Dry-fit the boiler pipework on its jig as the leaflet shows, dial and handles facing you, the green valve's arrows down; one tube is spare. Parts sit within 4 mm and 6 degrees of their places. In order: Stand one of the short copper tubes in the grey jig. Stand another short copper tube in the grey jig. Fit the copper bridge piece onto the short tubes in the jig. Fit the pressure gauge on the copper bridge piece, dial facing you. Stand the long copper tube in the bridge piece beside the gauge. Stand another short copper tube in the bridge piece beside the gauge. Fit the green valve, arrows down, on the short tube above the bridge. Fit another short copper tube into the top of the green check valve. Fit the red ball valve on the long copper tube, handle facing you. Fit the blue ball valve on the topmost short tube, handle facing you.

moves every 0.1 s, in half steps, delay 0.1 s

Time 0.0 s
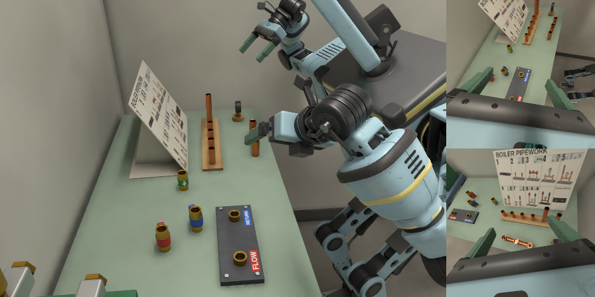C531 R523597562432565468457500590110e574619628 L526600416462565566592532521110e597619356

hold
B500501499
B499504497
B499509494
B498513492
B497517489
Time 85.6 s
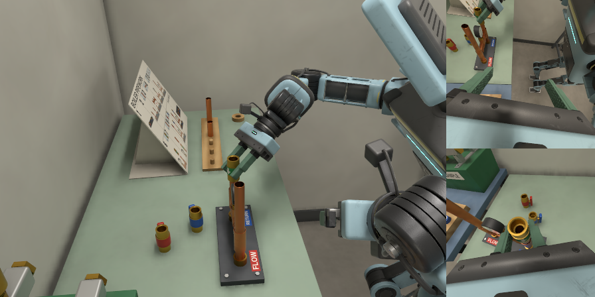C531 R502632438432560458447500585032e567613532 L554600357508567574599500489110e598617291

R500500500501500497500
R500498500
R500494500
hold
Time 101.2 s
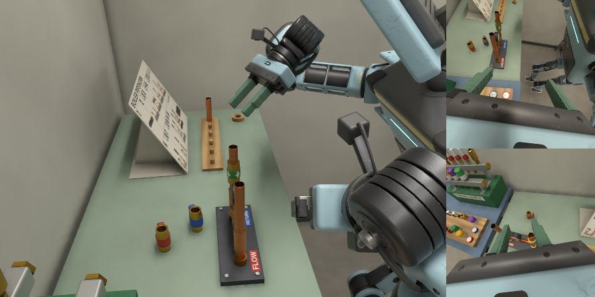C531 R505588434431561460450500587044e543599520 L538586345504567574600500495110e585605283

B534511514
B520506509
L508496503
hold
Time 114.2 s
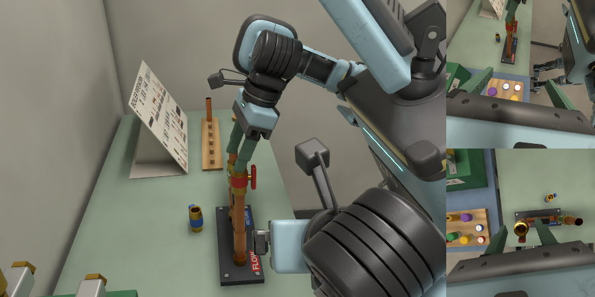C531 R505598402465593492478500597057e524564482 L526586335501567574600500499110e576605275

R465496541498444505500
R465512545498440505500
R464524548495438504500
R462532549495438504500
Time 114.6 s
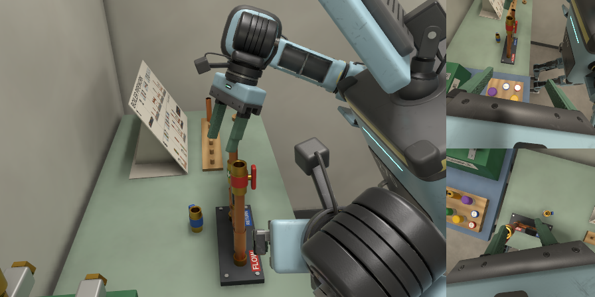C531 R498595411469592477440500580057e524570496 L526586335501567574600500499110e576605275

R464534548495440504500
R467536546495440504500e511550552
R469538544494438502500e512544543
R472540542494438502500e509544531
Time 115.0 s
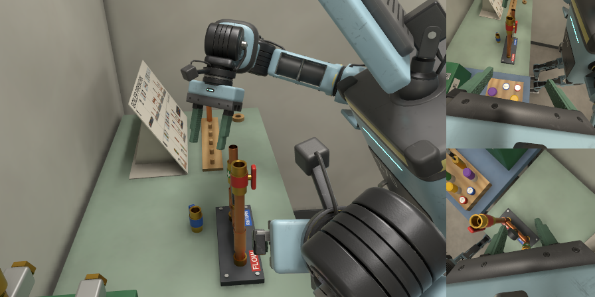C531 R490602422481590462411500545057e525583510 L526586335501567574600500499110e576605275

R474542541494438502500
R475546539496438500500
R478552535496438500500
R483560531496442500500
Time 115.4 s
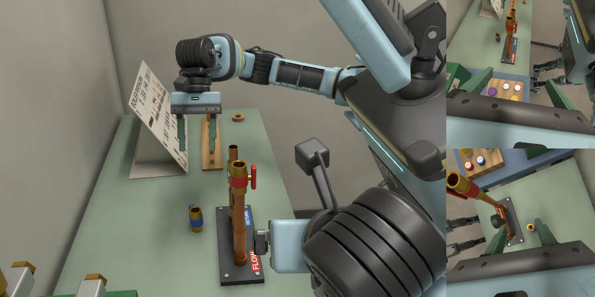C531 R484612431501588453400500500057e526592514 L526586335501567574600500499110e576605275

R486568528496452500500
R488580523496466500500
R488592518498484501500
R489600515
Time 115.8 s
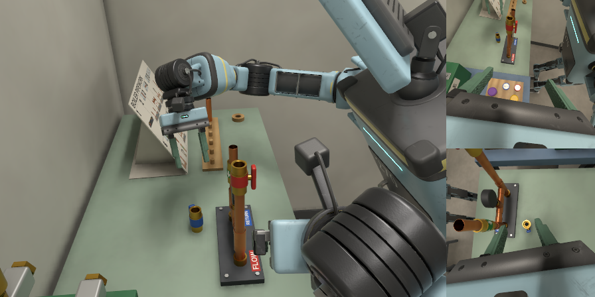C531 R481627437518587453407500464057e526601513 L526586335501567574600500499110e576605275

R493596509
R497586503
R498564501
R501544502
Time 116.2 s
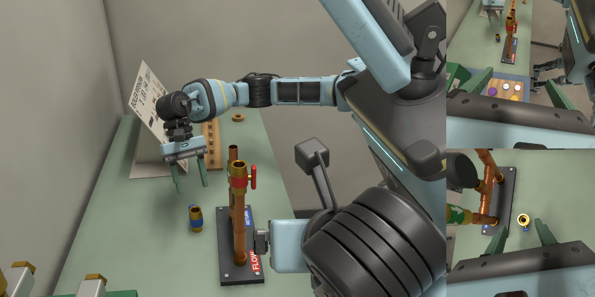C531 R479647439519587454407500463057e528611514 L526586335501567574600500499110e576605275

R500520500
R500506500
hold
R500500500
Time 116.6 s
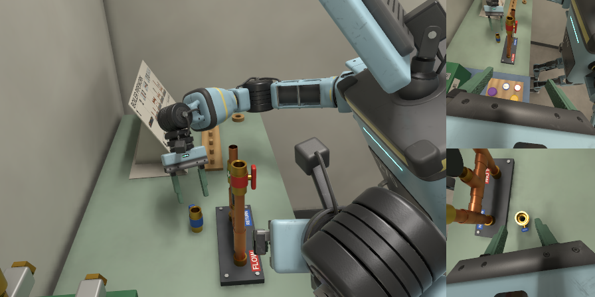C531 R479653439519587454407500463057e528614514 L526586335501567574600500499110e576605275

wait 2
R500524489500492500500
R500548480500486500500
R504562474
R509562475e498522486
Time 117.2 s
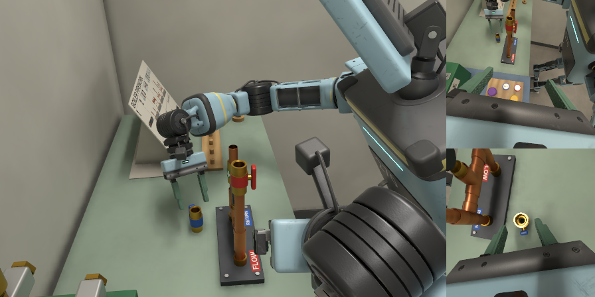C531 R479659437521587455409500458057e527616511 L526586335501567574600500499110e576605275

R510550478
R507534486
R503518492
R501506497
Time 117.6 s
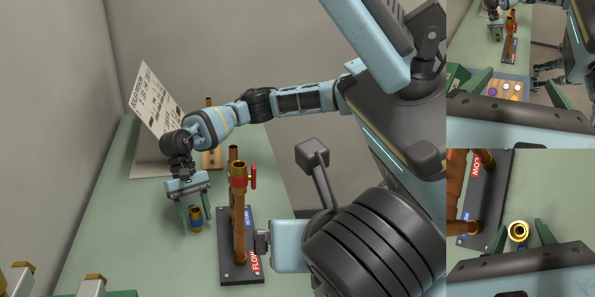C531 R481670433521587455410500457057e527620509 L526586335501567574600500499110e576605275

hold
R501500502500500500460
R500500500500500500460
R500500500500500500460
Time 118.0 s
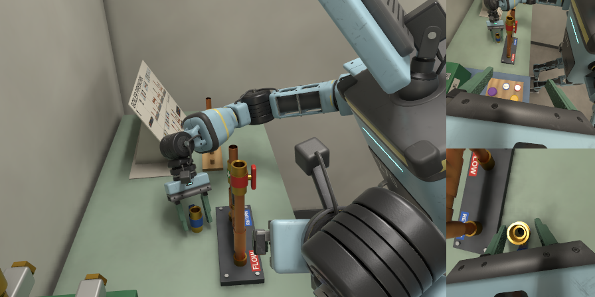C531 R481670432521587455410500457051e527620509 L526586335501567574600500499110e576605275

R500500500500500500463
hold
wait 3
R498472501500508500500
R497444499500520500500
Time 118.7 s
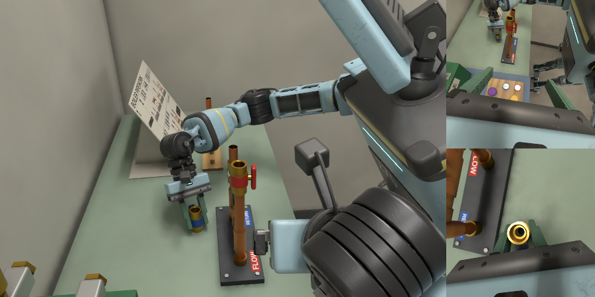C531 R481670432521587455410500457035e527621509 L526586335501567574600500499110e576605275

R493418494500526500500
R492406491499530498500
R487404486500542500500
R485410485500556500500
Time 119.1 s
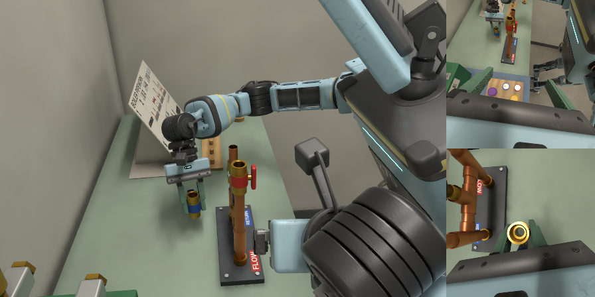C531 R480655431513587452403500474035e527614513 L526586335501567574600500499110e576605275

R485408485500562500500
R487400484500562500500
R498402486500562500500
R511408491500562500500e500440506
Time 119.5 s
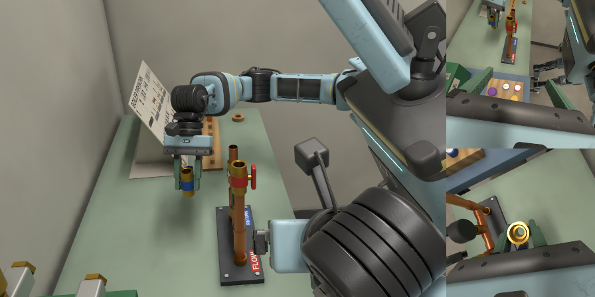C531 R477634428491587451402500519035e527605515 L526586335501567574600500499110e576605275

R523416499499562498500
R535422505499562498500
R549434512500562500500
R559438516500562500500
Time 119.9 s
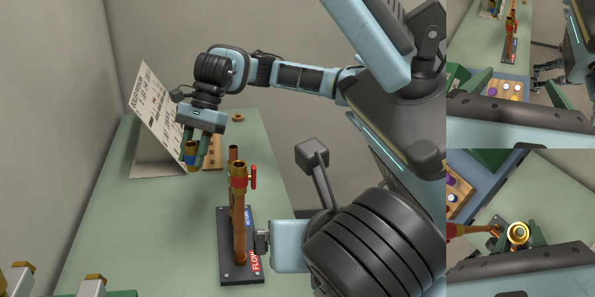C531 R482615427470587460421500561035e527592516 L526586335501567574600500499110e576605275

R570444522501562497500
R578448526501562497500
R574458525500562500500
R566470522500560500500e507436482
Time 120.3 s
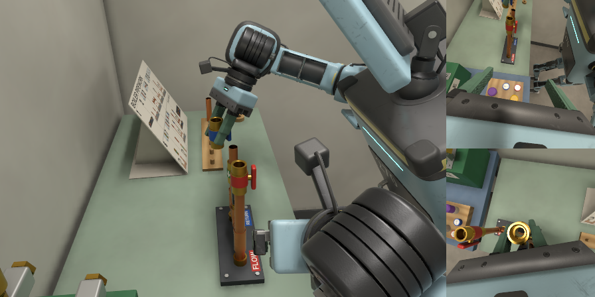C531 R497603432455587478457500590035e529581516 L526586335501567574600500499110e576605275

R561492520501548497500e513436486
R557512517501532497500e517450499
R537530510501516497500e513472505
R518538506e506492504
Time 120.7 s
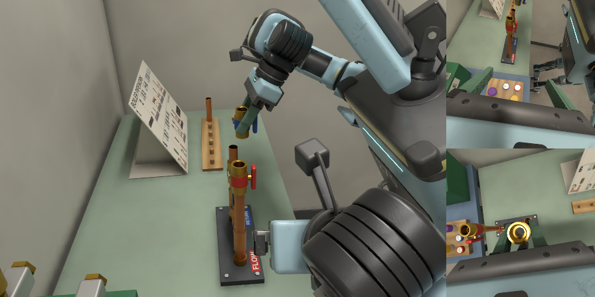C531 R510600436450586495491500600035e531569514 L526586335501567574600500499110e576605275

R504526500
R500510500
hold
hold
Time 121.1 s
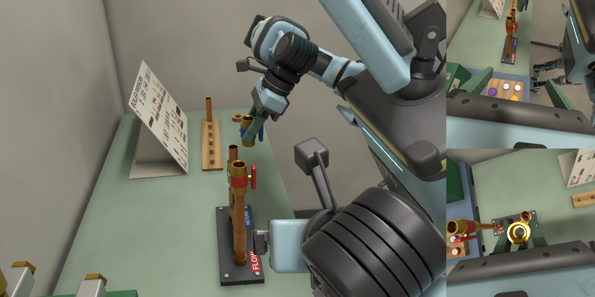C531 R512606437451587497493500600035e532569515 L526586335501567574600500499110e576605275

hold
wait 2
R478500505
R457502512498502501500
R458508513
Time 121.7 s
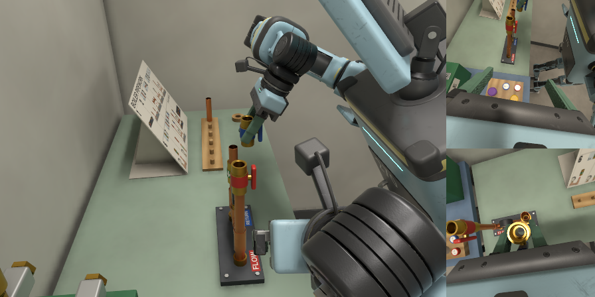C531 R510606437450587497493500600035e532569515 L526586335501567574600500499110e576605275

R469510509501502502500
R484506504
hold
R500498500
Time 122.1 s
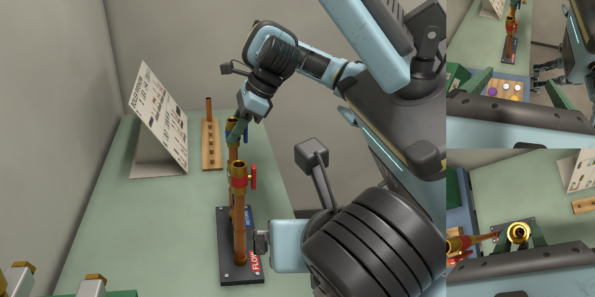C531 R503608439450587497495500600035e532572517 L526586335501567574600500499110e576605275

hold
R500500500
R500504500
R500508500
R500508500
